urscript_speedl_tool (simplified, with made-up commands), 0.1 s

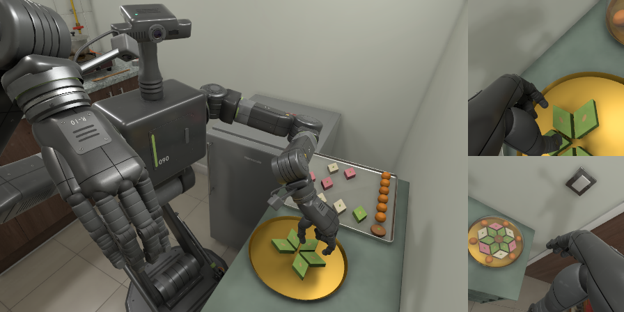R -121 257 235, 0 100 0, 75 0 -66, 96, tips 15 -12 123, 21 106 124, 4 106 125, -13 107 122, -28 104 102. L 217 593 460, 0 100 1, -81 0 58, 28, tips 15 -17 125, 15 -76 125, 6 -44 74, -10 -41 66, -21 -39 59. Base. Camera 655, 1 57 82, 100 -2 0

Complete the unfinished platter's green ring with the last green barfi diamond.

right: speedl(in_tool([0.000, 0.000, 0.000, 0.00, 0.00, 0.00]), a=5)
right: rq_move(0)
right: set_thumb([0.000, 0.000, 0.000])
right: set_index([0.000, 0.000, 0.000])
right: set_middle([0.000, 0.000, 0.000])
right: set_ring([0.000, 0.000, 0.000])
right: set_little([0.000, 0.000, 0.000])
left: speedl(in_tool([-0.215, -0.047, -0.002, -0.01, -0.01, 0.30]), a=5)
left: rq_move(179)
left: set_thumb([0.000, 0.000, 0.000])
left: set_index([0.000, 0.000, 0.000])
left: set_middle([0.000, 0.000, 0.000])
left: set_ring([0.000, 0.000, 0.000])
left: set_little([0.000, 0.000, 0.000])
set_base([0.000, 0.000, 0.00])
